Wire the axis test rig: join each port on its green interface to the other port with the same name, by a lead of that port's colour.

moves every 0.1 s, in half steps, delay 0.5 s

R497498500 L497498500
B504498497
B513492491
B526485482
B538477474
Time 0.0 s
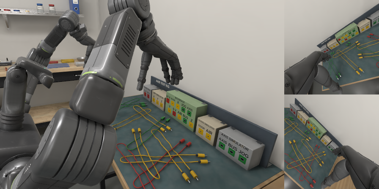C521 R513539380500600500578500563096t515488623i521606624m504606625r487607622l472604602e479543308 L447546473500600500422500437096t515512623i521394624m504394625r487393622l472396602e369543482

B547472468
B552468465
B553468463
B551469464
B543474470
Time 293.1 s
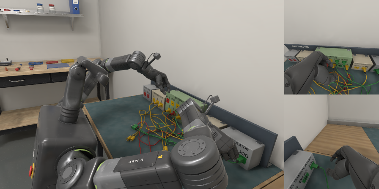C521 R585608391553582524541500409014t515527624i515567625m507544574r490540566l479539560e533567327 L532577474543585470443500418014t515474625i515433625m506457574r490460566l479461560e437560512

L384472565503500502500
L391474563
L404478555502500504500
L417482545
L437484532
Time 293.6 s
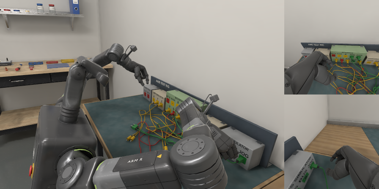C521 R585608391552582524541500409014t515527624i515567625m507544574r490540566l479539560e533567327 L504572491541586471443500418014t515474625i515433625m506457574r490460566l479461560e412567521

L453488525
L476492512
L490496503
hold
hold
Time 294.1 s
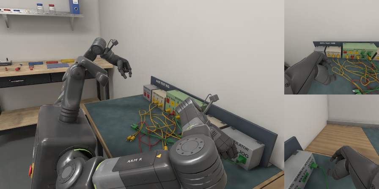C521 R585608391552582524541500409014t515527624i515567625m507544574r490540566l479539560e533567327 L482567504540587472443500418014t515474625i515433625m506457574r490460566l479461560e394577523

hold
hold
R499498494 L501498496
hold
hold
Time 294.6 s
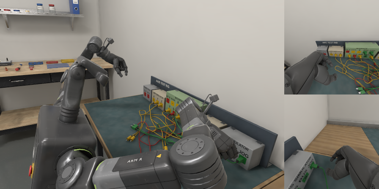C521 R585608391552582524541500409014t515527624i515567625m507544574r490540566l479539560e533567327 L476566508540588472443500418014t515474625i515433625m506457574r490460566l479461560e391579523

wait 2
B499503501
B496512503
B492526506
B487539509
B484550513
B481558515
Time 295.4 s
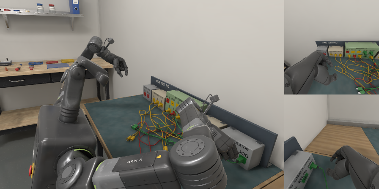C521 R585608391552582524541500409014t515527624i515567625m507544574r490540566l479539560e533567327 L476566507540588472443500418014t515474625i515433625m506457574r490460566l479461560e391579523

B480562515
R501500498 B480561515
B481557514
B483551513
B487541510
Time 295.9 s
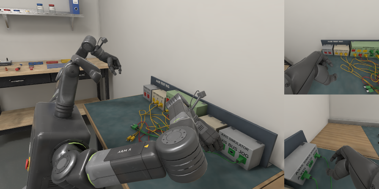C521 R574608405552582525543500410014t515527624i515567625m507544574r490540566l479539560e523567340 L462566519540588474445500417014t515474625i515433625m506457574r490460566l479461560e376579533

B491530508
B495516504
hold
hold
hold
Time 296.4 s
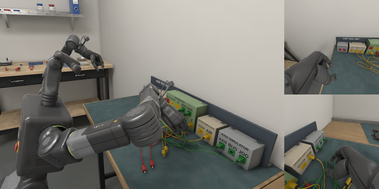C521 R549608436551582527548500412014t515527624i515567625m507544574r490540566l479539560e502567367 L432566543542587475449500414014t515474625i515433625m506457574r490460566l479461560e346579552

hold
hold
hold
hold
hold
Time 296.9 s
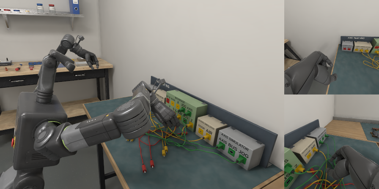C521 R543608443550582528549500413014t515527624i515567625m507544574r490540566l479539560e497567374 L424566549542588476450500413014t515474625i515433625m506457574r490460566l479461560e338578557

R480502507500482500500
R458504515498464499500
R444504520497446498500
R444504517498436496500e489516439
R448506518498430496500e487522429
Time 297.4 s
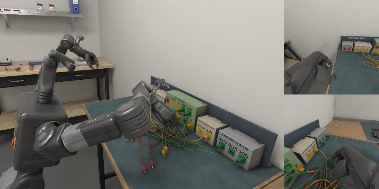C521 R543608443550582528549500413014t515527624i515567625m507544574r490540566l479539560e497567375 L423566549542587476451500413014t515474625i515433625m506457574r490460566l479461560e337579557

R451506518500428497500e485530428
R455506519498428499500e485536428
R457506517500426497500e481540433
R458508518498428496500
R458510518501428496500
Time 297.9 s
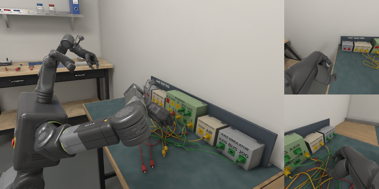C521 R533609447540582541574498433014t515527624i515567625m507544574r490540566l479539560e495569367 L424566549542588476450500413014t515474625i515433625m506457574r490460566l479461560e337579557

R456514521501428496500
R454516520502428497500
R452522523502430497500
R452524523502436497500e497520488
R456526521502450497500e501510498
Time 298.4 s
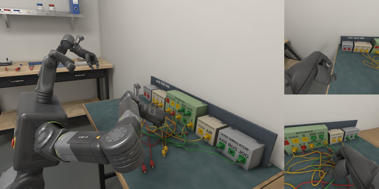C521 R521611453512582556599495487014t515527624i515567625m507544574r490540566l479539560e491577350 L424566549542588476450500413014t515474625i515433625m506457574r490460566l479461560e338579557

R464522518501466498500e504500505
R478514509e504500505
R490504503
R497500498500500500500
hold
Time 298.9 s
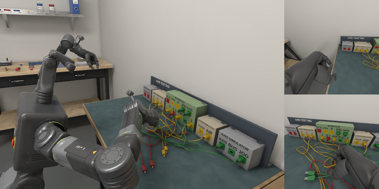C521 R509616459481582555589491544014t515527624i515567625m507544574r490540566l479539560e489585343 L424566549542588476450500413014t515474625i515433625m506457574r490460566l479461560e338579557

hold
hold
hold
R484502521489498494500t500504500i501495500
R470506542476498489500
R454510566457496480500t499504500i500495500
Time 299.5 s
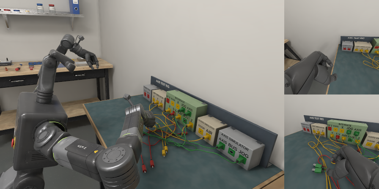C521 R504619461474581552582490557014t515527624i515567625m507544574r490540566l479539560e490586343 L424566549542588476450500413014t515474625i515433625m506457574r490460566l479461560e337579557

R449514572448496475500t500501500i500499500e530402652
R450520568451496475500t501507498i501493498m500500499r500501499l500500499
R458528554462498481500t501500500i500499500m499500500r500501500l500500499
R473532532477500490500t501506498i501493498m500500499r500500499
R487530513t501511497i502489496m500500497r500500497l500500498
R501520496t499498500i499501500m500500501r500500501l500500501
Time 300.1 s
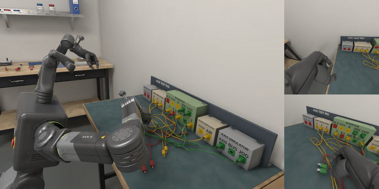C521 R498622469480592534580495560007t515531624i515562625m507544574r490540566l479539560e494578355 L424566549542588476451500413014t515474625i515433625m506457574r490460566l479461560e338579557

R507510488t500501500i500499500m500499500r500500499l500500499
Rt499494503i499507503m500500502r500500502l500500501
R502498494t499500502i499501502
Rt499501501i499500501
Rt499504500i500496500
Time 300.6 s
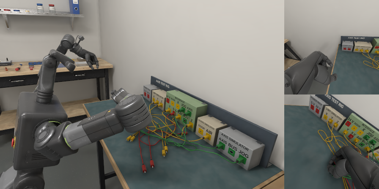C521 R492628478490599512579501561000t516538622i517554623m506544572r490540564l479539559e497565381 L424566549542588476451500413014t515474625i515433625m506457574r490460566l479461560e337579557

Rt500505500i501495500
hold
Rt500505500i501496500
Rt500505498i500495498
Rt501513495i502487495m500500498r500500498l501500498
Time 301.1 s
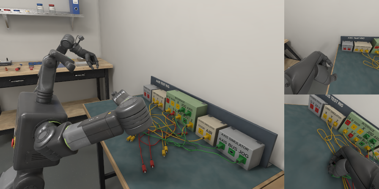C521 R492630477490599512579500561000t515536624i516557626m506544574r490540566l478539559e497567380 L424566549542588476450500413014t515474625i515433625m506457574r490460566l479461560e337579557

Rt502520492i504480491m500500497r500500497
Rt502521492i504480491m500500497l501501497
Rt502520492m500500497r500500497
Rm500500497r500500497l501500498
Ri504480491m500500497r500500497l500500498
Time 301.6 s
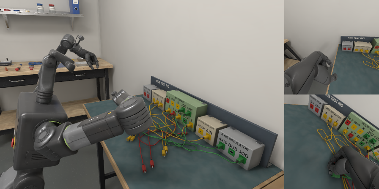C521 R492630477490599512579500561000t515541624i517552625m506544574r490540566l478539559e497567380 L424566549542588476451500413014t515474625i515433625m506457574r490460566l479461560e337579557

Rm500500497r500500497l500500498
Rm500500497r500500497l500500498
Rm500500497r500501497l500501498
Rm500500497l500501498
hold
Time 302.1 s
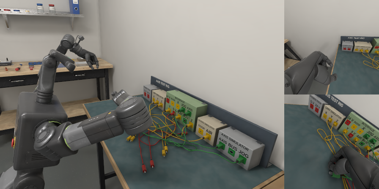C521 R493630477490599512579500561000t514542624i517551625m506544569r490540562l479540556e497567380 L424566549542588476450500413014t515474625i515433625m506457574r490460566l479461560e337579557

Rt502511495i503488495m500500497r499501498l500501498
R501500496t501502499i501497499m500501498
Rm500501500r499502500l500501500
Rt500505498i499494498m500500504r500500502l500499502
Rt501513495i501487495r500500503
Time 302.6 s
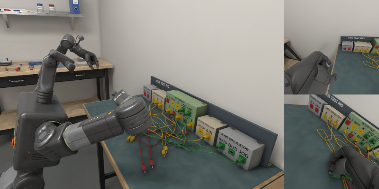C521 R493630477490599512579500561000t514542624i517551625m506544564r491541557l479541552e497567380 L424566549542588476450500413014t515474625i515433625m506457574r490460566l479461560e337579557

Rt502518493i503482492m500500501r500500501l501500501
R501488496t502515494i503484493m500500501l501500501
R503470492503498500500t502506497i501494497m500499503r500500502l501499503
R512454474514496505500t502496500i500504499m500500506r500497504
R526454447531492516500t502486502i498515501m500500506r500498506l501498504e490544381
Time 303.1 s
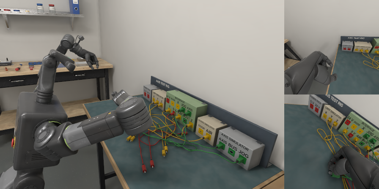C521 R493630477490599512579500561000t515542624i517551625m506545563r490542557l478541551e497567380 L424566549542588476450500413014t515474625i515433625m506457574r490460566l479461560e337579557

R536466424543488526500t502485502i498516501m500500506e481578344
R541480418551486529500t501489501r500501503l500499502e468600342
R535488428544488524500r500500502l500500502e462592375
R528490444532492517500e465566415
R517492465518496509500r500500501
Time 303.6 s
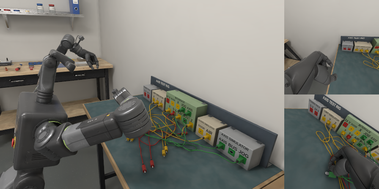C521 R493625476489598515578499562000t513542623i517551625m506544569r490541560l479540555e497567376 L424566549542588476450500413014t515474625i515433625m506457574r490460566l479461560e337579557

hold
hold
hold
hold
hold
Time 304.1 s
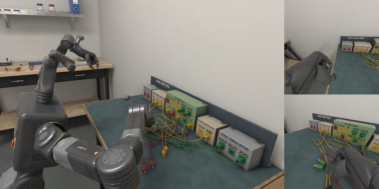C521 R501620460468584545573491568013t515527625i515566626m506544575r490540565l479538559e490586343 L424565549542588476450500413014t515474625i515433625m506457574r490460566l479461560e338579557

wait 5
R497498500
hold
hold
hold
R477502507490498500500
R455508519478496499500
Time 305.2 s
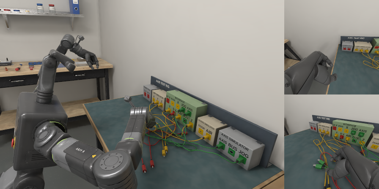C521 R502619458467582547573490568013t515527625i515566626m506544575r490540566l479539559e488588340 L424566549542588476450500413014t515474625i515433625m506457574r490460566l479461560e337579557

R439514526471494495500
R439520526468494496500
R454524520477496497500
R473524512
R490518503
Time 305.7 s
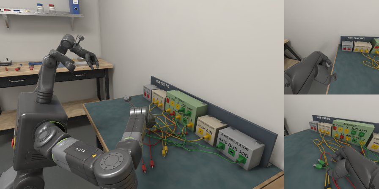C521 R502620458467582547573490568013t515527625i515567626m506544575r490540566l479539559e489588341 L424566549542588476450500413014t515474625i515433625m506457574r490460566l479461560e337579557

R497506498e498494499
R495502494e497494498
R492502491 L498498499
R490502487
R489502484
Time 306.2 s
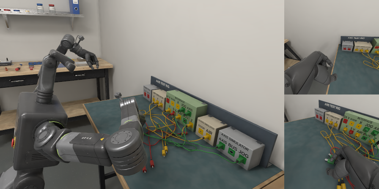C521 R489625464467591527570504571013t515527625i515567626m506544575r490540566l479539559e494580353 L424566549542588476451500413014t515474625i515433625m506457574r490460566l479461560e337579557

R489504484
R490502487
R491500488
R494496488
R504484488503498500500
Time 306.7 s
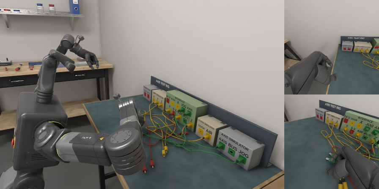C521 R488626463468590528570503571013t515527625i515567626m506544575r490540566l479539559e493579352 L424566549542588476450500413014t515474625i515433625m506457574r490460566l479461560e337579557

R520470487509496502500
R545466484519492505500
R565472482530488508500
R567482481529488505500
R554486486523492503500
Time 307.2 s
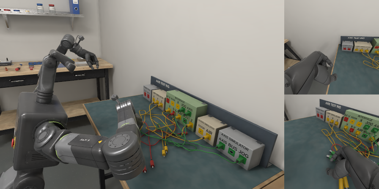C521 R486626460467590527570504571013t515527625i515567626m506544575r490540566l479539559e492580350 L424566549542588476450500413014t515474625i515433625m506457574r490460566l479461560e337579557

R529492492512496501500
R510496497504498501500
hold
R498498499
hold
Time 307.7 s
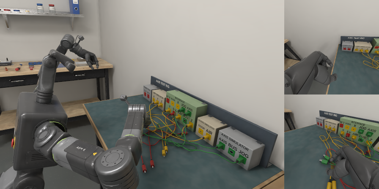C521 R497620457462584539565494576013t515527625i515567626m506544575r490540566l479539559e489588341 L424566549542588476450500413014t515474625i515433625m506457574r490460566l479461560e337579557

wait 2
R476504512488504499500
R456510524477510497500e518458539
R439516534467514497500e525436560
R444522533465514496500
R457524523475510496500
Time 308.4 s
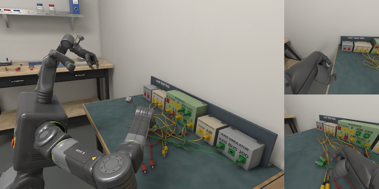C521 R501619456460581542563491577013t515527625i515567626m506544575r490540566l479539559e488590340 L424566549542588476450500413014t515474625i515433625m506457574r490460566l479461560e337579557

R475526513
R490516503497502500500
hold
R495506494
R493504492
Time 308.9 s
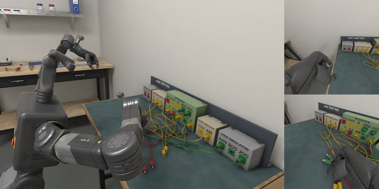C521 R490623462465590527570505572013t515527625i515567626m506544575r490540566l479539559e492580349 L424566549542588476450500413014t515474625i515433625m506457574r490460566l479461560e337579557

R491504488
R490506487i499502500
R488506486
R491506488i499504501
R493506490i499505501
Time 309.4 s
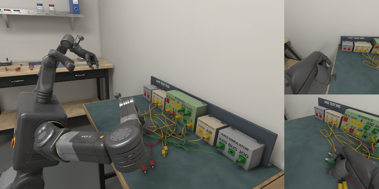C521 R488626463466591526571506570013t515527625i515566625m506544575r490540566l479539559e494578354 L424566549542588476450500413014t515474625i515433625m506457574r490460566l479461560e337579557

R493506490
Ri499505501
R498502496
hold
hold
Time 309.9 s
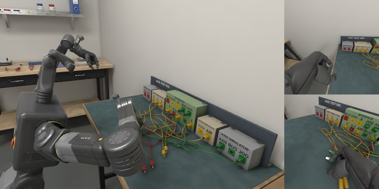C521 R486626461466591526571507570012t515527625i515565625m506544575r490540566l479539559e493579352 L424566549542588476450500413014t515474625i515433625m506457574r490460566l479461560e337579557

hold
R498502496508500493500i500499500
R496506495515500487500i501498500
R493508492519500485500
R495506494518500486500
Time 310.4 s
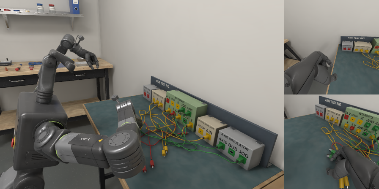C521 R486628460466591525571507570014t515527625i515569626m506544575r490540566l479539559e493580351 L424566549542588476450500413014t515474625i515433625m506457574r490460566l479461560e337579557

R495504494517500488500
R496502495513500490500
R495502496
R494502495t499499500
R492500494
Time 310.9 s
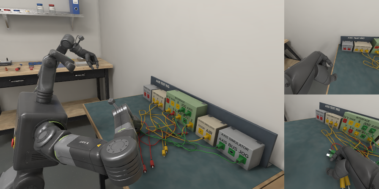C521 R485629459473590534571495570014t515527625i515568626m506544575r490540566l479539559e492583347 L424566549542588476450500413014t515474625i515433625m506457574r490460566l479461560e337579557

R492500491
R490496490t499496501
R495492491
R508476493502498501500t498496501
R525462494504494508500t499499500
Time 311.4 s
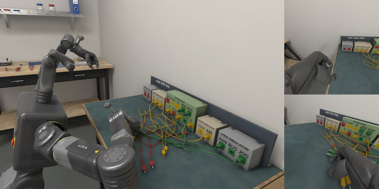C521 R485629458478589540570486570011t516529624i516567626m506544575r490540566l479539559e490586343 L424566549542588476450500413014t515474625i515433625m506457574r490460566l479461560e337579557

R552458495506490515500t500501500
R576464496510486520500
R578474497511486519500
R561482496509490512500e500502503
R531490496505494506500
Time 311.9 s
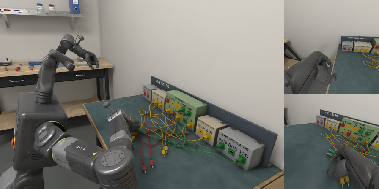C521 R484628457477589540570486570015t515526625i516567626m506544575r490540566l479539559e489587342 L424566549542588476450500413014t515474625i515433625m506457574r490460566l479461560e337579557

R511492499502498501500
hold
hold
R497500498
hold
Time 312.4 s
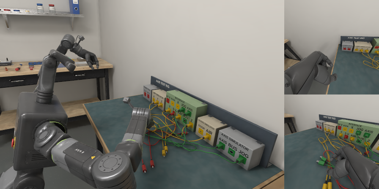C521 R500620456462582543564490576014t515527625i516567626m506544575r490540566l479539559e488589339 L424566549542588476450500413014t515474625i515433625m506457574r490460566l479461560e337579557

hold
hold
R499506524500520500500
R499512547500538500500
R495516562498548499500e533472556
R494518561498550499500e540486569
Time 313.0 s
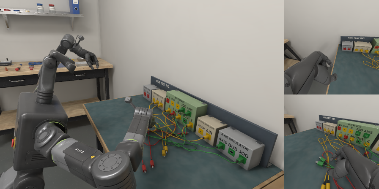C521 R500619456461582543564490576014t515527625i516567626m506544575r490540566l479539559e487588339 L424566549542588476450500413014t515474625i515433625m506457574r490460566l479461560e338579557

R497520550503544500500e539502568
R498524536503528500500e531508552
R498520519503514500500
R497512508
R494508508t498499500
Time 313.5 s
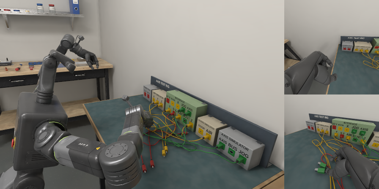C521 R500622465472582550580491559014t515527625i516567626m506544575r490540566l479539559e491584345 L424566549542588476451500413014t515474625i515433625m506457574r490460566l479461560e338579557

R489506517t497497500
R486506527t496496500
R482506534t495495500
R480506535
R480502535
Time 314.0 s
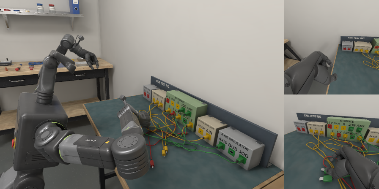C521 R500626472482581555589490544011t518529624i516567626m506544575r490540566l479539559e497585356 L424566549542588476450500413014t515474625i515433625m506457574r490460566l479461560e338579558

R482500534t497498501
R481496531t501501500
R486496522e505490529
Re501488516
hold
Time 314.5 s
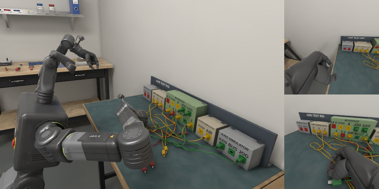C521 R497627479481582555589490544014t515527624i516567626m506544575r490540566l479539559e500584364 L424566549542588476451500413014t515474625i515433625m506457574r490460566l479461560e338579558

hold
hold
R501498498
hold
hold
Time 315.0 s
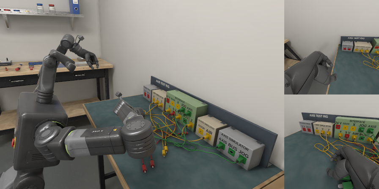C521 R493627485482582555589490544014t514527624i516567626m506544575r490540566l479539559e502582372 L423566549542587476451500413014t515474625i515433625m506457574r490460566l479461560e337579557

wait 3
R500498497
hold
hold
R500484487501494498500
R501472476504484495500
R504470455509468489500
R505484438511454486500
R507496432512450484500
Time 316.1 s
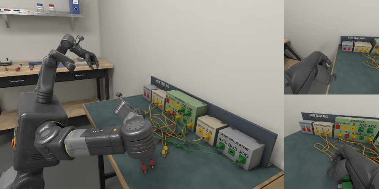C521 R494627485482582555589490544014t515527624i516567626m506544575r490540566l479539559e501582372 L424566549542588476450500413014t515474625i515433625m506457574r490460566l479461560e337579557

R508506438513458487500
R507516458509474492500
R504520478504488495500
R502516491
hold
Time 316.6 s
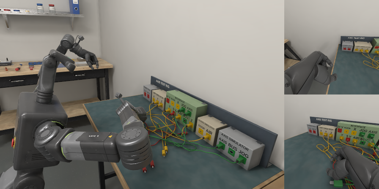C521 R494623478476581554579483560014t515527624i516567626m506544575r490540566l479539559e498584359 L423566549542587476450500413014t515474625i515433625m506457574r490460566l479461560e337579557

R496506495t498498501
R493504492t497496501
R489504489501500498500t496495502
R487502487t495493502
R487504485502500497500t495492502
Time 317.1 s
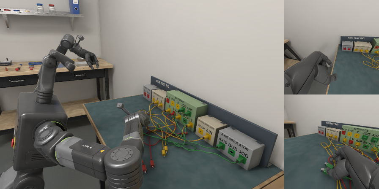C521 R495625469471579554563474573012t517529623i516567626m506544575r490540566l479539559e493589347 L424566549542588476450500413014t515474625i515433625m506457574r490460566l479461560e337579557

R488506486502500497500t495490502
R490510490502500497500t495491501
R492506491504500495500t499502499i500497499
R490506490t501505499
R490506490t502507500i500496500
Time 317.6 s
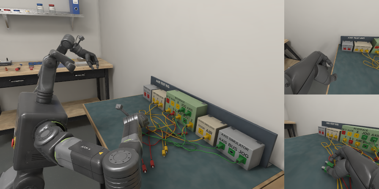C521 R494625467471579555563473573009t517532624i516567626m506544575r490540566l479539559e491590344 L424566549542588476450500413014t515474625i515433625m506457574r490460566l479461560e337579557

R493506492t502506499i500496499m500500499
R495506494t502512497i501489497m500500497r500500498l500501498
Rt500501500i499500500m499500500r500500501l500500501
Rt500498501i499503501m500500501r500500501l500500501
Rt500501500i500499500r500500501
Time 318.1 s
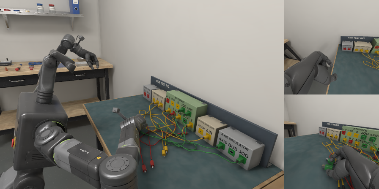C521 R492627465473578556562469572014t513526625i516565625m506544575r490540566l479539559e490593341 L424566549542588476450500413014t515474625i515433625m506457574r490460566l479461560e337579557

Rt501507498i501493498m500500498r500500497l501501498
Rt500498500i500501500m499500500r500500499l501500500
Rm500500501r500500501
Rt500496501l500500501
Rt500498501r500500501
